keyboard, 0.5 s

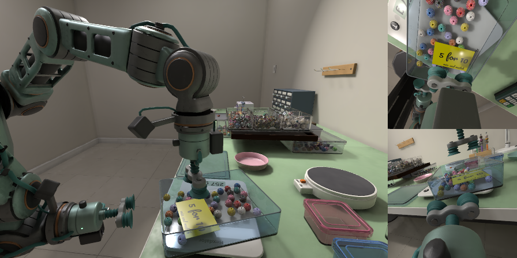R -128 246 296, 97 0 23, 23 1 -97, 40. L -2 181 279, 0 100 0, 28 0 -96, 0. Camera 281, -1 26 96, 100 2 0

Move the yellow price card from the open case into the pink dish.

L> f56
